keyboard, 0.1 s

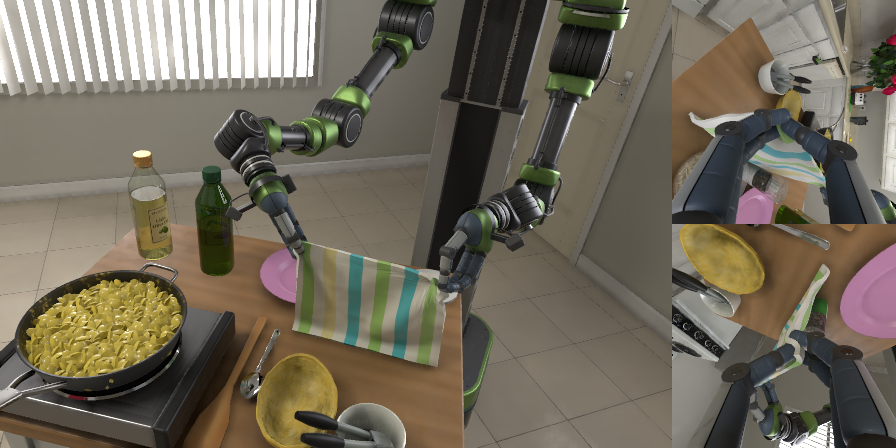R -29 508 739, 50 84 -22, -15 34 93, 0, tips 0 7 139, 12 15 147, -12 16 148. L 225 512 670, -52 56 -65, -58 -79 -22, 0, tips 0 5 143, 12 -3 143, -12 -10 147. Camera 725, 4 52 85, 100 -7 0

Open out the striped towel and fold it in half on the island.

R> a2 f5 s8 k1 j1 L> a2 f5 s6 i1
